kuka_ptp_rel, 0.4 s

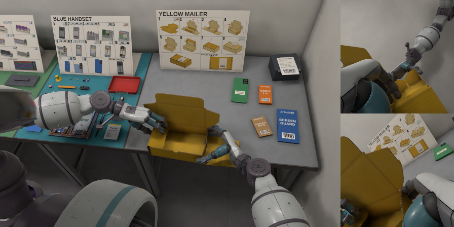R joints 17 56 -23 103 133 -30 -13, 565 -225 40, -6 94 -33, 100 7 0, 119, tips 21 -19 148, 30 129 151, 6 129 154. L joints 66 47 -73 106 121 -31 -72, 565 -31 60, 3 -55 -84, -6 83 -55, 40, tips 21 -26 154, 30 -87 155, 6 -87 155. Torso joints 496. Base. Camera 22 -358 986, 55 25 -79, 29 -95 -10

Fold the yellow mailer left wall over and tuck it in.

R: PTP_REL {A1 0.01, A2 0.03, A3 0.00, A4 0.05, A5 -0.01, A6 0.03, A7 0.02}
R: GRIP(112.7)
L: PTP_REL {A1 3.95, A2 0.12, A3 -4.01, A4 1.01, A5 -5.48, A6 1.12, A7 6.81}
L: GRIP(23.1)
L: SET_thumb({thumb_x -0.1, thumb_y -2.6, thumb_z -1.3})
